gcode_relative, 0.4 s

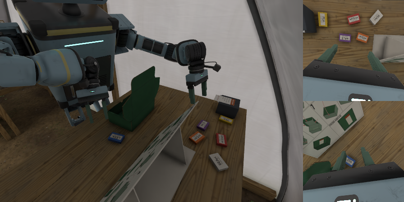R 369 -100 175, 53 -20 -82, -34 -94 0, 45. L 575 306 193, 31 -1 -95, -1 -100 1, 94. Base. Camera 813 -249 544, -59 59 -56, 70 71 1

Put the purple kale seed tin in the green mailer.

T2 G91 G1 X18.2 Y38.8 Z-80.5 A0.4 B4.8 C5.2 S93.7
